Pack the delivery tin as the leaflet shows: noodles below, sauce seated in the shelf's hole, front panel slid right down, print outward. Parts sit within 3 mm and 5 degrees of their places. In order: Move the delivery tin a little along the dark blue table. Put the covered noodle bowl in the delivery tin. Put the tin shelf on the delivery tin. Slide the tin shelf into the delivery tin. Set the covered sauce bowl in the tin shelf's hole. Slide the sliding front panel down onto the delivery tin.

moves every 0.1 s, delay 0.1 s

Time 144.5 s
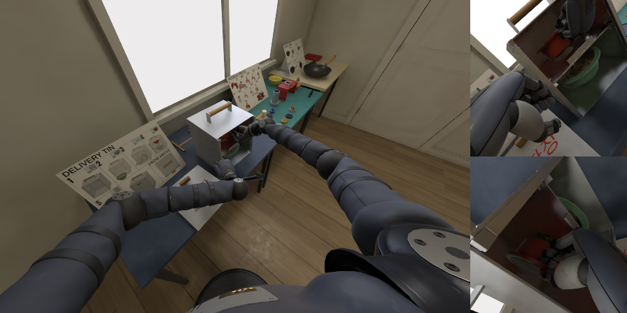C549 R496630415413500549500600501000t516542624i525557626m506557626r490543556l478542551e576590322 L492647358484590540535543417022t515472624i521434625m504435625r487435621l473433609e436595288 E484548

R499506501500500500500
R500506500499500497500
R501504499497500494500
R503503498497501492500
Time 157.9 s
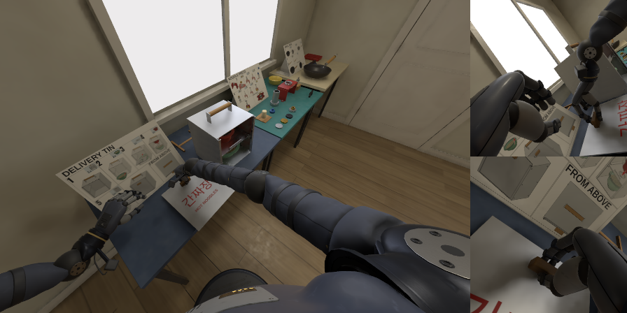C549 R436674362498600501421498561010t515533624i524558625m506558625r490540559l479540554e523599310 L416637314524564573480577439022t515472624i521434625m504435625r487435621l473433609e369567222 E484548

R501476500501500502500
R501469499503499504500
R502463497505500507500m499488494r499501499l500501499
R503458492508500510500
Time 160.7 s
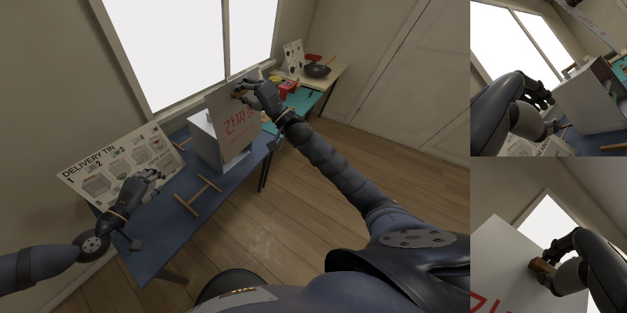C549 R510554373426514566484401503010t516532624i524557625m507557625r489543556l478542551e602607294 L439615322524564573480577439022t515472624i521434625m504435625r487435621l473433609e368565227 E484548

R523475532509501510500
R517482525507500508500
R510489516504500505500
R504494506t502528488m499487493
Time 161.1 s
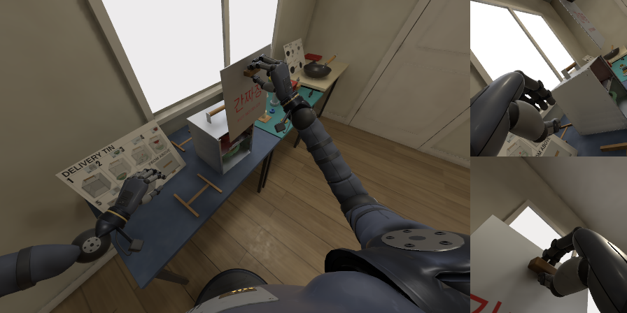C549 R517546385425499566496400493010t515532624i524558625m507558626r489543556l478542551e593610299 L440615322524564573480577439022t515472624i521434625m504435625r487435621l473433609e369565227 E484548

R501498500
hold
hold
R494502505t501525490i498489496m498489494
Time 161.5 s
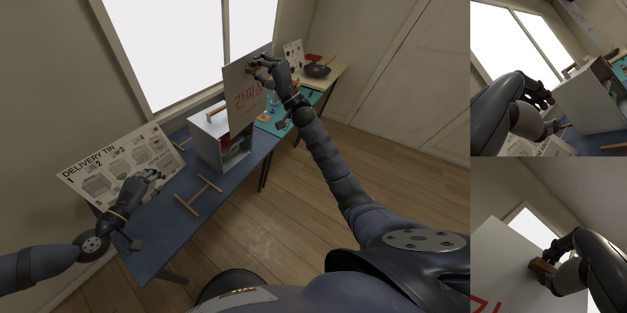C549 R518545385425498567496400493010t515532624i524557625m508557625r489543556l478542551e592610299 L439615322524564573480577439022t515472624i521434625m504435625r487435621l473433609e368565227 E484548

R488504511t501523491i498491496m498490495
R485505513t501521492i498491497
R485505513t501520493i498492497m498490496
R486505512m498491496e481502508
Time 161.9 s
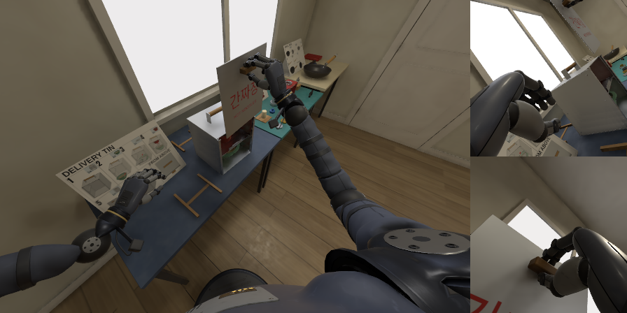C549 R512548390425498567496400493010t515532624i524558626m507558626r489543556l478542551e586610303 L440615322524564573480577439022t515472624i521434625m504435625r487435621l473433609e369565227 E484548

R488504511t501519494m499491496e482502507
R493502506t501518494i499492497
hold
Rm499492496
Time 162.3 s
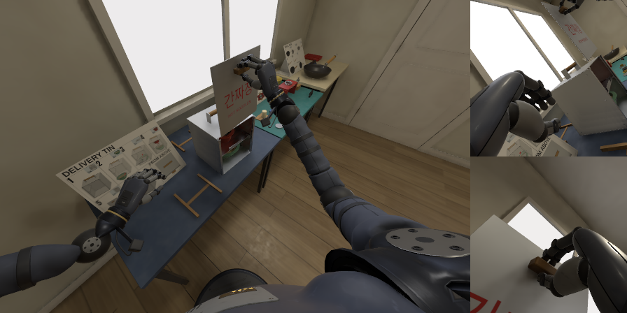C549 R508549393425498567496400493011t515532624i524558625m507558626r489543556l478542551e581611304 L440615322524564573480577439022t515472624i521434625m504435625r487435621l473433609e369565227 E484548

Ri499493498
hold
R500499500
R499501501501501500500
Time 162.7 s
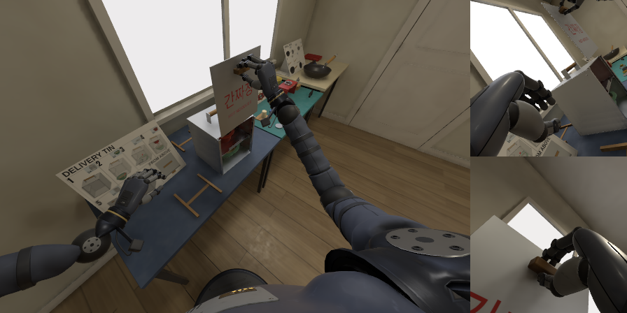C549 R508549393425499567496400493011t515532624i524558626m506558626r489543556l478542551e581611305 L439615322524564573480577439022t515472624i521434625m504435625r487435621l473433609e368565227 E484548

R497505502502502500500
R496508503502503501500
R495509503502503501500
R496507502
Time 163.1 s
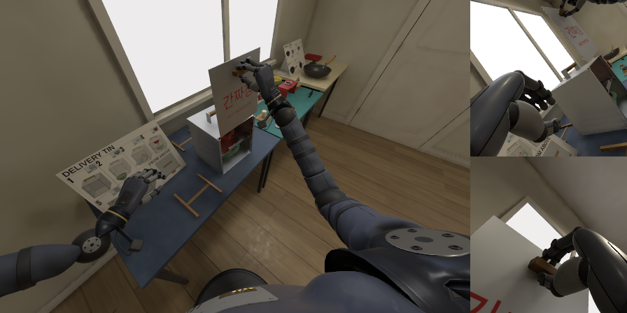C549 R507552395428496569496400491011t515532624i524558626m506558626r489543556l478542551e576614303 L439615322524564573480577439022t515472624i521434625m504435625r487435621l473433609e368565227 E484548

hold
hold
hold
hold
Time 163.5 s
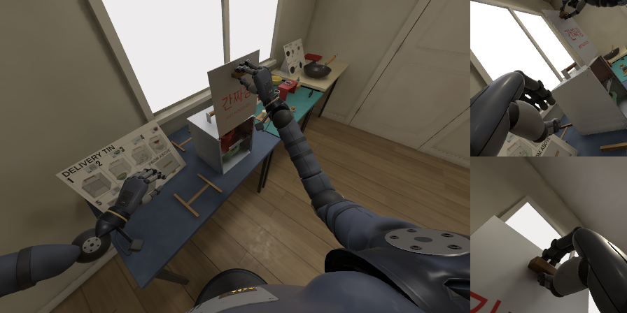C549 R506553395428496570496401490011t515532624i524558626m506558626r489543556l478542551e575614303 L439615322524564573480577439022t515472624i521434625m504435625r487435621l473433609e368565227 E484548

hold
R500498499
R500498499
hold
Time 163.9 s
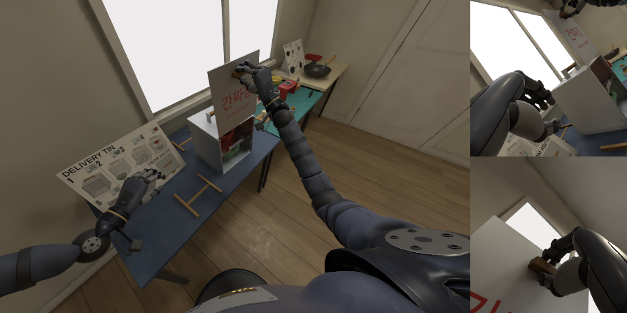C549 R506553395428496570496401490011t515532624i524558626m506558626r489543556l478542551e575614303 L439615322524564573480577439022t515472624i521434625m504435625r487435621l473433609e369565227 E484548

hold
R500504500501499500500
R501508500501498500500
R501510500
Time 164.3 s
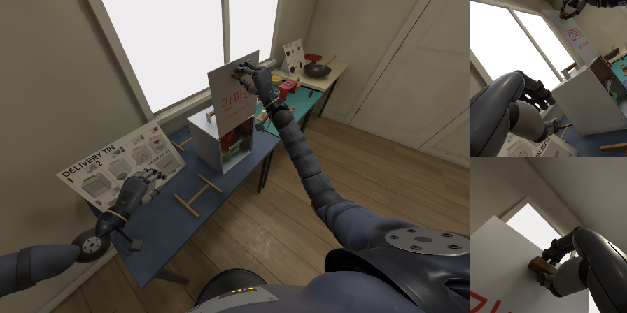C549 R506555395427496569496401490011t515532624i524558626m506558626r489543556l478542551e575614303 L440615322524564573480577439022t515472624i521434625m504435625r487435621l473433609e369565227 E484548

R499509498
R496506496t500517494i498492497
R495502494
R496500495
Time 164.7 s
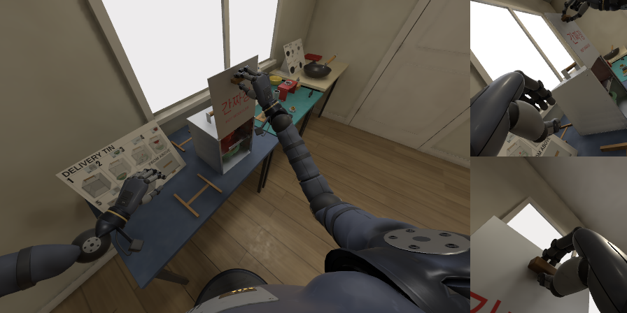C549 R505558394427495568497401490011t515532624i524558626m506557625r489543556l478542551e574616301 L439615322524564573480577439022t515472624i521434625m504435625r487435621l473433609e368565227 E484548

hold
hold
hold
R501504501499499501500
R501508502498499502500
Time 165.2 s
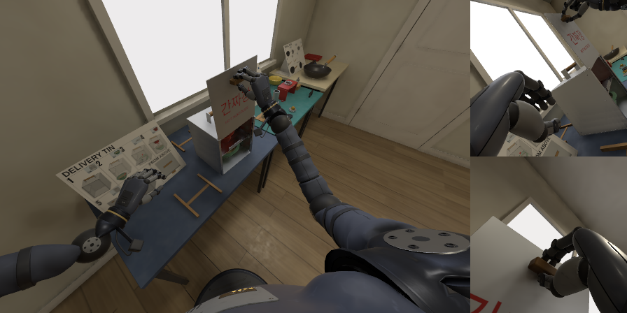C549 R505558393427495568497401490011t515532624i524558625m506557625r489543556l478542551e574617300 L439615322524564573480577439022t515472624i521434625m504435625r487435621l473433609e368565227 E484548

R502510503498499502500
R503511504498500502500
R504512505498500502500
R504513505498500502500
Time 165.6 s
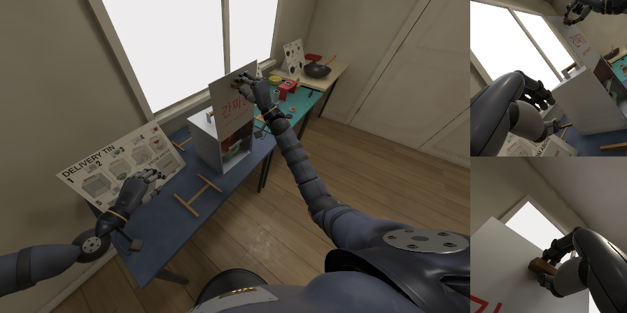C549 R506563395427496568500400493011t514532624i524558625m506558625r489543556l478542551e572618299 L439615322524564573480577439022t515472624i521434625m504435625r487435621l473433609e368565227 E484548

R505514505498500502500
R505516505498500502500
R503521503
R502527502
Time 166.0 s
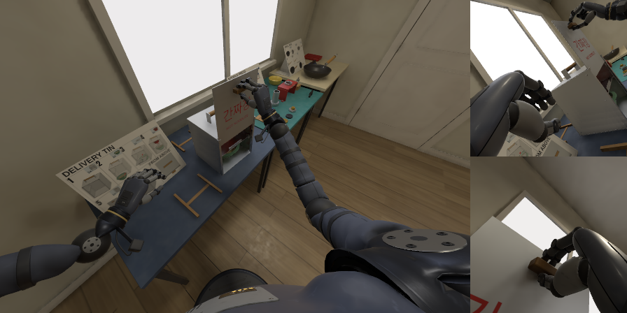C549 R508570398427496568503400496011t515532624i524558625m506557625r489543556l478542551e570620297 L439615322524564573480577439022t515472624i521434625m504435625r487435621l473433609e368565227 E484548

R500533501
R499536500
R500537500
R500537500
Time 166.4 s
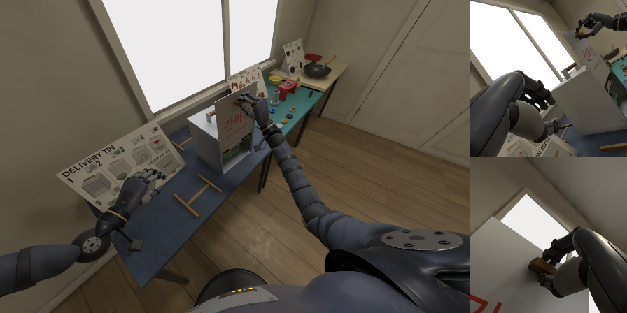C549 R508585398427496568503400496011t515532624i524558625m506557625r489543556l478542551e566622294 L439615322524564573480577439022t515472624i521434625m504435625r487435621l473433609e369565227 E484548

R500537500
R499537500
R499537500
R500536500
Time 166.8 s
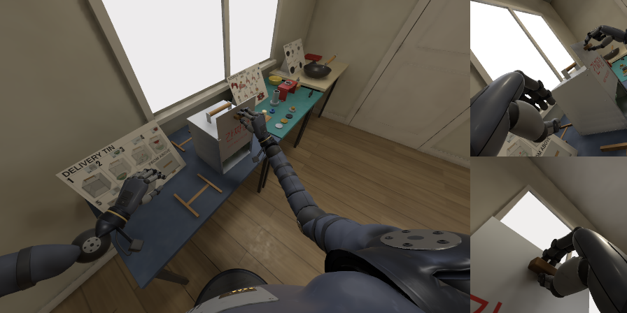C549 R508602398427495568503400496011t515532624i524558625m506557625r489543556l478542551e562623293 L439615322524564573480577439022t515472624i521434625m504435625r487435621l473433609e368565227 E484548

R500535500
R500532500
R500525500
R499520500
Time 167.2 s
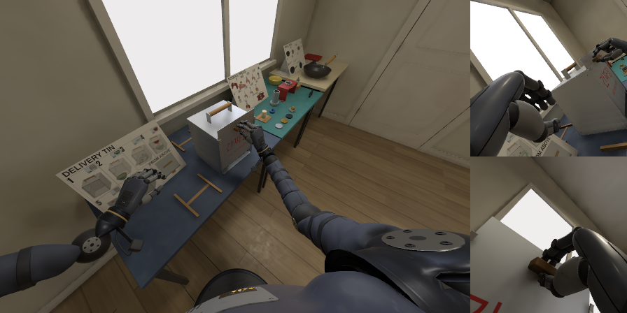C549 R508617398427495568503400496011t515532624i524558625m506557625r489543556l478542551e559622296 L439615322524564573480577439022t515472624i521434625m504435625r487435621l473433609e368565227 E484548

R499516500
R500513500
R500507501
hold
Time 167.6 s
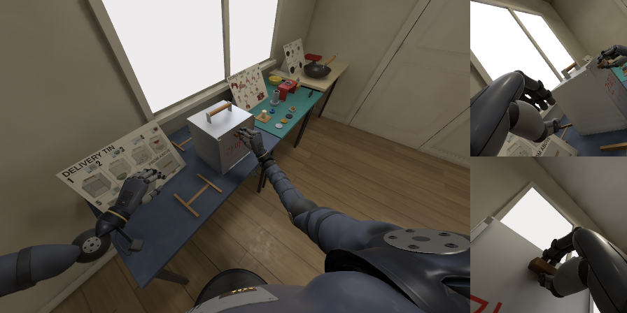C549 R508623398427495568503400496011t515532624i524558625m506558625r489543556l478542551e557620299 L439615322524564573480577439022t515472624i521434625m504435625r487435621l473433609e368565227 E484548

Rt502517494m500491495
hold
R499501500t501513496i499494498m500493497
Rt500504499i500498499m499497499
Rt500499500i500501500m499500500
Rt500498500i500502500m499502500
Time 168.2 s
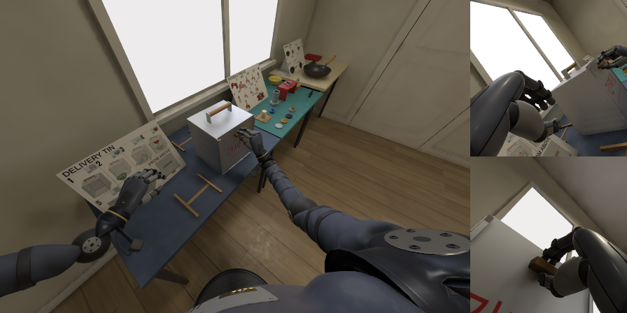C549 R508624398427495568503400496013t515531624i524559626m506559626r489543556l478542551e557620300 L439615322524564573480577439022t515472624i521434625m504435625r487435621l473433609e368565227 E484548

Rt500497500i500503500m500503500
Rt500496500i500504500m500504500
Rt500495500i500508499m500509499r500498503l501498502
Ri500506500m500507500r500499503l500499503
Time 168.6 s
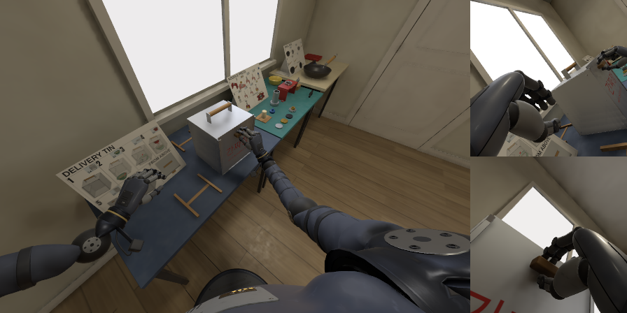C549 R508624398427496568502400496023t515527624i524565625m506565625r490542557l478541552e557620299 L440615322524564573480577439022t515472624i521434625m504435625r487435621l473433609e369565227 E484548

Rm501504500r500498506l501498506
Rr500500504
R501500499t500496501i500504500m500504500r500500504l500500503
R505499496t500494501i500506500m500506500r500500502l500500502
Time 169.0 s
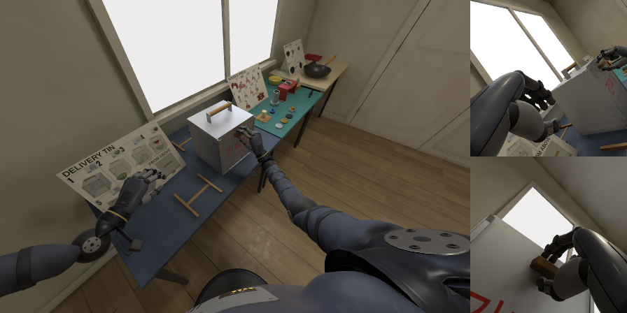C549 R508624398427496568502400496030t515524624i524569626m506570625r490541563l478539557e557620299 L440615322524564573480577439022t515472624i521434625m504435625r487435621l473433609e369565227 E484548

R510499491r500500502
R516497485m500502500e512514478
R520494480t501497500i500502500m500502500r500500501l501500501e516516472
R523486479t501495500i500505500m500505500r500499501e521514470
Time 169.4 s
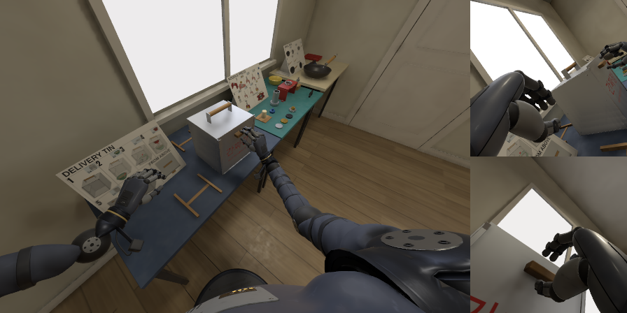C549 R514622392427496568502400496041t515519625i524575626m506575625r490541565l478539559e563625290 L439615322524564573480577439022t515472624i521434625m504435625r487435621l473433609e368565227 E484548

R523477479
R523472478r500499501
R522471478
R518475482
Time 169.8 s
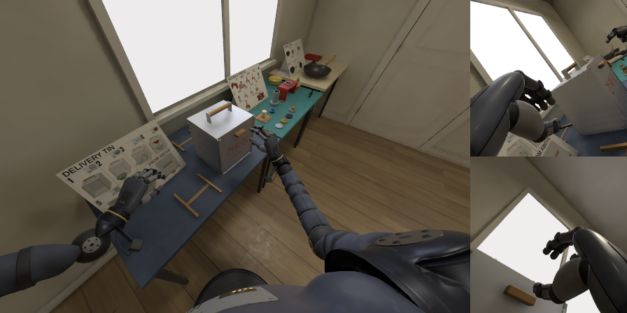C549 R524611383427496568502400497049t515515625i524579626m506579625r490540566l479539559e574629278 L439615322524564573480577439022t515472624i521434625m504435625r487435621l473433609e368565227 E484548

R513482487
R507491494
R502497499
hold
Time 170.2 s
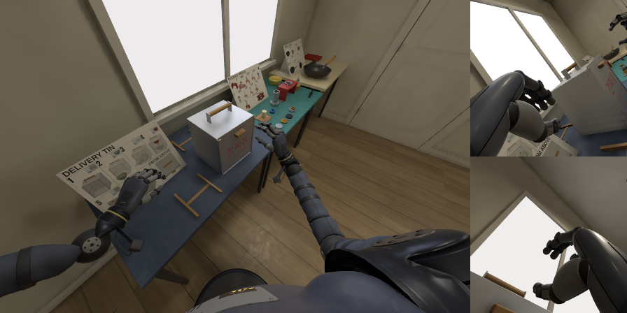C549 R528606380427496568502400496049t515515625i524579626m506579625r490540566l479539559e578629274 L439615322524564573480577439022t515472624i521434625m504435625r487435621l473433609e368565227 E484548

hold
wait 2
R500501500
hold
hold
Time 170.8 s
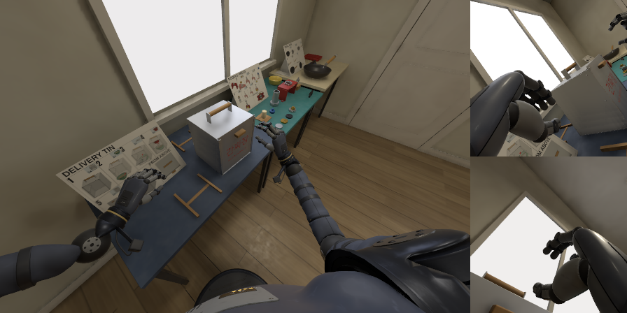C549 R528606380427496568502400496049t515515625i524579626m506579625r490540566l479539559e578629274 L439615322524564573480577439022t515472624i521434625m504435625r487435621l473433609e368565227 E484548

hold
hold
hold
hold
